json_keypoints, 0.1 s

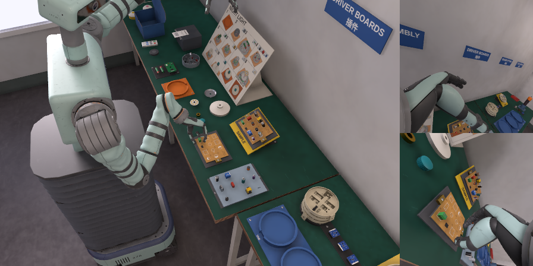R 380 -99 61, 0 -49 -87, 99 -14 8, 14, tips 13 21 105, 13 59 105, 6 37 62. L 520 80 496, -9 -89 -44, -100 10 1, 81, tips 13 10 103, 18 -89 104, 3 -89 105. Base. Camera 142 -865 1056, 19 62 -76, 95 -31 -1
{"right": {"points": [380.1, -39.4, 165.2, 362.9, -96.1, 59.5, 396.5, -101.0, 62.1], "thumb": [12.7, 20.9, 104.6], "index": [12.8, 58.5, 105.2], "middle": [5.6, 36.6, 61.8]}, "left": {"points": [531.0, 187.5, 548.9, 470.0, 85.2, 496.4, 570.1, 75.4, 495.6], "thumb": [12.7, 10.3, 103.3], "index": [17.8, -89.0, 104.3], "middle": [3.4, -89.5, 105.3]}, "base": [0.0, 0.0, 0.000]}

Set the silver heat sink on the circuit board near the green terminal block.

{"right": {"points": [399.2, -110.5, 171.7, 369.6, -145.0, 59.3, 399.7, -162.0, 61.9], "thumb": [12.9, 20.9, 104.6], "index": [12.7, 59.3, 106.0], "middle": [5.5, 36.6, 61.2]}, "left": {"points": [532.8, 186.5, 547.8, 471.7, 84.3, 495.3, 571.8, 74.5, 494.3]}, "base": [0.2, -0.1, 0.000]}
